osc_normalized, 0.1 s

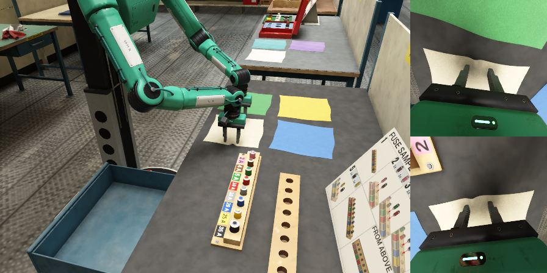R 520 -96 814, 0 0 -100, -100 -3 0, 44. L 515 103 814, 0 0 -100, 100 1 0, 44. Base. Camera 738 -1209 1555, -24 81 -54, 96 27 -3

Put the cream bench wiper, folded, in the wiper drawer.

[0.000, 0.000, 0.000, 0.000, 0.000, 0.000, 0.32, 0.000, 0.000, 0.000, 0.000, 0.000, 0.000, 0.31, 0.000, 0.000, 0.000]
